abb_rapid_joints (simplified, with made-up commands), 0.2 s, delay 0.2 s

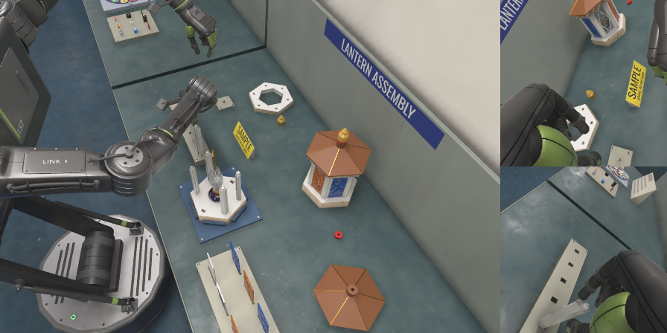R joints 75 -2 -87 60 107 -59 -55, 449 170 902, -1 4 -100, -31 95 4, 14, tips 15 26 124, 15 67 125, 6 44 74, -10 41 66, -21 39 59. L joints 106 74 -108 102 95 -49 -4, 500 340 1011, 0 0 -100, -87 50 0, 12, tips 15 -27 125, 15 -66 125, 6 -43 74, -10 -40 66, -22 -39 59. Torso joints 444. Base. Camera 547 -664 1731, 6 60 -80, 100 -10 0
T_ROB_R: MoveAbsJ [75.0,-2.4,-87.2,60.3,106.7,-59.3,-55.0], v10, fine, tool0;
T_ROB_R: g_MoveTo 13.6;
T_ROB_R: Set_thumb [14.7,26.5,124.4];
T_ROB_R: Set_index [15.0,66.7,125.2];
T_ROB_R: Set_middle [6.1,43.6,74.1];
T_ROB_R: Set_ring [-9.8,40.5,65.8];
T_ROB_R: Set_little [-21.3,39.0,59.4];
T_ROB_L: MoveAbsJ [105.6,73.9,-107.8,102.0,95.4,-49.2,-3.5], v10, fine, tool0;
T_ROB_L: g_MoveTo 12.4;
T_ROB_L: Set_thumb [15.1,-27.4,124.6];
T_ROB_L: Set_index [15.1,-66.4,125.3];
T_ROB_L: Set_middle [6.1,-43.3,74.2];
T_ROB_L: Set_ring [-9.7,-40.1,65.6];
T_ROB_L: Set_little [-21.6,-39.3,59.3];
Set_torso [444.3];
Set_base [0.0,0.0,0.0];

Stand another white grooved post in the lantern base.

T_ROB_R: MoveAbsJ [74.8,-2.3,-87.2,60.4,106.5,-59.2,-55.1], v10, fine, tool0;
T_ROB_R: g_MoveTo 11.7;
T_ROB_R: Set_thumb [14.7,29.5,124.4];
T_ROB_R: Set_index [14.9,64.8,125.2];
T_ROB_R: Set_middle [5.9,43.6,73.4];
T_ROB_R: Set_ring [-9.8,40.5,65.9];
T_ROB_R: Set_little [-21.1,39.0,59.5];
T_ROB_L: g_MoveTo 12.0;
T_ROB_L: Set_thumb [15.5,-27.9,124.5];
T_ROB_L: Set_index [15.2,-66.5,125.5];
T_ROB_L: Set_middle [6.0,-43.4,74.5];
T_ROB_L: Set_ring [-9.8,-40.2,65.8];
T_ROB_L: Set_little [-21.4,-39.3,59.3];
Set_base [-0.1,0.1,0.0];
